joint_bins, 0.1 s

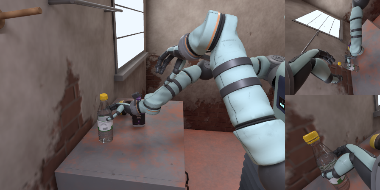R joints 102 14 -120 44 -160 42 0, 777 6 1020, 71 60 -36, 64 -77 0, 50, tips 13 7 105, 17 70 105, 3 71 105. L joints 69 56 -11 107 108 -95 16, 529 170 1241, 48 -13 -87, -41 84 -35, 44, tips 13 -11 104, 20 -67 105, 5 -67 105. Torso joints 253. Camera 488 734 1383, 17 -93 -33, -98 -18 -1

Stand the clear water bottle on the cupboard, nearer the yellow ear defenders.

129 129 128 130 127 129 128 111 128 128 128 128 128 128 128 128 128 128 128 128 128 128 128 128 139 128 128 128 128 128 128 128 128 128 128
